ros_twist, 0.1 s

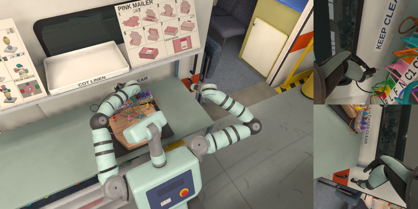R 479 -430 179, 38 -57 -73, 84 53 3, 16, tips 12 19 104, 13 59 105, 6 37 62. L 710 23 136, 18 52 -83, -98 7 -17, 1, tips 14 -30 104, 14 -49 105, 5 -38 53. Base. Camera -221 177 1096, 58 -27 -76, -44 -90 -2

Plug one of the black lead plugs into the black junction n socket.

right_twist: {linear: {x: 0.000, y: 0.000, z: 0.000}, angular: {x: 0.00, y: 0.00, z: 0.00}}
right_gripper: {position: 0.017}
right_thumb: {thumb_x: 0.000, thumb_y: 0.000, thumb_z: 0.000}
right_index: {index_x: 0.000, index_y: 0.000, index_z: 0.000}
right_middle: {middle_x: 0.000, middle_y: 0.000, middle_z: 0.000}
left_twist: {linear: {x: -0.033, y: 0.001, z: -0.125}, angular: {x: 0.35, y: 0.28, z: -0.04}}
left_gripper: {position: 0.000}
left_thumb: {thumb_x: -0.006, thumb_y: 0.040, thumb_z: 0.025}
left_index: {index_x: -0.005, index_y: -0.035, index_z: 0.020}
left_middle: {middle_x: 0.000, middle_y: 0.000, middle_z: 0.000}
cmd_vel: {linear: {x: 0.000, y: 0.000}, angular: {z: 0.00}}
